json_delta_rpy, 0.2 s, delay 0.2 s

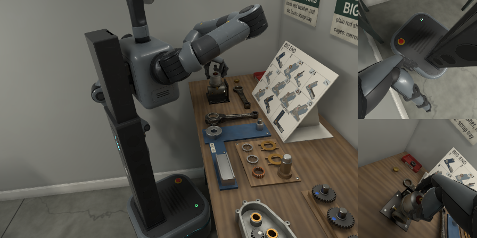R 391 -10 991, 0 0 -100, 94 -33 0, 53, tips 16 11 123, 27 80 125, 6 81 125, -13 42 57. L -62 238 469, -75 -5 -66, -62 42 67, 96, tips 17 13 122, 29 -106 123, 6 -107 125, -18 -107 121. Base. Camera -265 -980 1501, 34 77 -54, 88 -46 -12

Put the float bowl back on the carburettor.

{"right": {"position": {"x": 0.2, "y": 0.2, "z": 12.8}, "rotation": {"roll": 0.0, "pitch": 0.0, "yaw": 0.3}, "grip": 0.68, "thumb": {"thumb_x": 0.4, "thumb_y": -4.2, "thumb_z": 0.0}, "index": {"index_x": 1.1, "index_y": 6.1, "index_z": 0.0}, "middle": {"middle_x": 0.0, "middle_y": 4.9, "middle_z": 0.0}, "ring": {"ring_x": 0.1, "ring_y": -0.2, "ring_z": 3.2}}}
